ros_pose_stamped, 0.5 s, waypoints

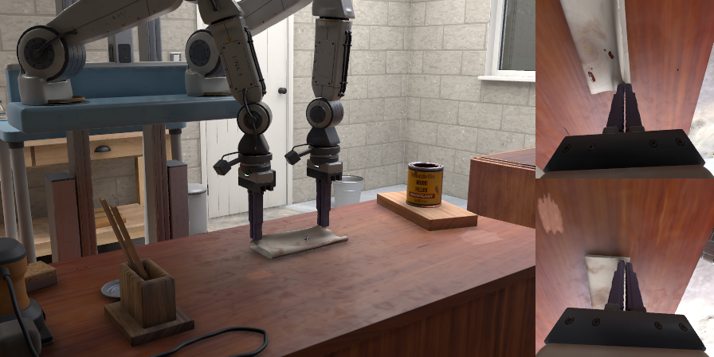R 542 136 33, 0 0 -100, -100 4 0, 2. L 549 311 33, 0 0 -100, -100 4 0, 2. Camera 1494 -463 403, -81 54 -22, 55 83 0
right_pose: {position: {x: 0.5419, y: 0.1356, z: 0.0326}, orientation: {x: -0.693, y: 0.721, z: -0.001, w: 0.001}}
right_gripper: {position: 0.0024}
left_pose: {position: {x: 0.5490, y: 0.3114, z: 0.0327}, orientation: {x: -0.693, y: 0.721, z: -0.002, w: 0.002}}
left_gripper: {position: 0.0022}

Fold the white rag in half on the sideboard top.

right_pose: {position: {x: 0.5438, y: 0.1360, z: 0.0174}, orientation: {x: -0.693, y: 0.721, z: 0.000, w: 0.000}}
right_gripper: {position: 0.0054}
left_pose: {position: {x: 0.5508, y: 0.3111, z: 0.0176}, orientation: {x: -0.692, y: 0.722, z: -0.001, w: 0.002}}
left_gripper: {position: 0.0056}
